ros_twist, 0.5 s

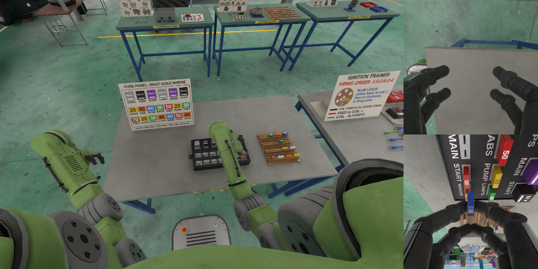R 438 -262 120, 1 -58 -82, 100 1 1, 2, tips 19 -9 146, 18 9 146, -18 5 145, -18 -5 145. L 416 463 130, 0 0 -100, 100 1 0, 60, tips 19 38 147, 18 -38 147, -18 -37 147, -18 38 146. Base. Head -7 56. Camera 103 -7 810, 55 -7 -83, -12 -99 0

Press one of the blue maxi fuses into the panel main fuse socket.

right_twist: {linear: {x: -0.009, y: 0.085, z: -0.051}, angular: {x: 0.00, y: 0.00, z: 0.00}}
right_gripper: {position: 0.000}
right_thumb: {thumb_x: 0.000, thumb_y: 0.000, thumb_z: 0.000}
right_index: {index_x: 0.000, index_y: 0.000, index_z: 0.000}
right_middle: {middle_x: 0.000, middle_y: 0.000, middle_z: 0.000}
right_ring: {ring_x: 0.000, ring_y: 0.000, ring_z: 0.000}
left_twist: {linear: {x: 0.000, y: 0.001, z: 0.000}, angular: {x: 0.00, y: 0.00, z: 0.00}}
left_gripper: {position: 0.060}
left_thumb: {thumb_x: 0.000, thumb_y: 0.000, thumb_z: 0.000}
left_index: {index_x: 0.000, index_y: 0.000, index_z: 0.000}
left_middle: {middle_x: 0.000, middle_y: 0.000, middle_z: 0.000}
left_ring: {ring_x: 0.000, ring_y: 0.000, ring_z: 0.000}
cmd_vel: {linear: {x: 0.000, y: 0.000}, angular: {z: 0.000}}
head: {pan: 0.00, tilt: 0.00}
